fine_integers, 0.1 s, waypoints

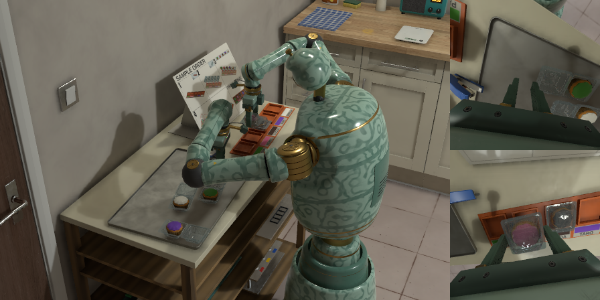R 451 -219 96, 0 1 -100, 12 -99 -1, 74. L 437 83 77, 1 -1 -100, -23 97 -1, 26. Base. Camera -430 1733 1275, 39 -76 -53, -89 -45 -1
45119,-21894,9591,-31290,-1839,40,7368,43719,8334,7740,-3570,31161,-180,2594,0,0,0

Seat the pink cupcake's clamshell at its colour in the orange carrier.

44936,-22544,8912,-31389,-1264,131,7113,43738,8362,7608,-3709,31161,-172,2594,1,-13,-2
